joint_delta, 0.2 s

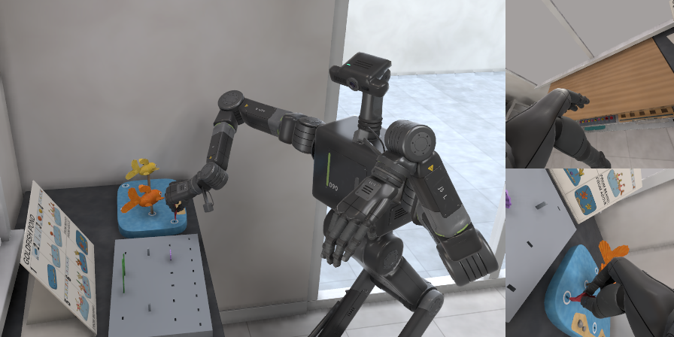R joints 102 81 -128 125 24 -85 77, 366 -486 87, -13 -49 -86, 90 -43 11, 0, tips 15 37 125, 17 49 125, 6 45 63, -10 43 56, -22 42 51. L joints 100 55 -38 89 71 -116 23, 454 380 482, 0 0 -100, -100 0 0, 96, tips 15 12 123, 21 -106 124, 4 -106 125, -13 -107 122, -28 -104 102. Torso joints 299. Base. Camera 1133 974 1089, -53 -71 -46, -81 59 3

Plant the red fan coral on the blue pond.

R499496501498502499502500t502513496i501494497m500499501r500500500l501499501 B500500500
